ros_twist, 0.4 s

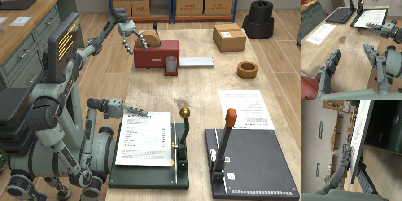R 459 -63 54, 96 -27 -4, -3 3 -100, 3. L 416 267 205, 46 -73 -50, -85 -53 0, 70. Camera 581 -1051 903, -7 79 -61, 100 5 -4

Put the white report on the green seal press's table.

right_twist: {linear: {x: 0.000, y: 0.000, z: -0.002}, angular: {x: 0.00, y: 0.02, z: 0.00}}
right_gripper: {position: 0.047}
left_twist: {linear: {x: 0.000, y: 0.000, z: 0.000}, angular: {x: 0.00, y: 0.00, z: 0.00}}
left_gripper: {position: 0.070}
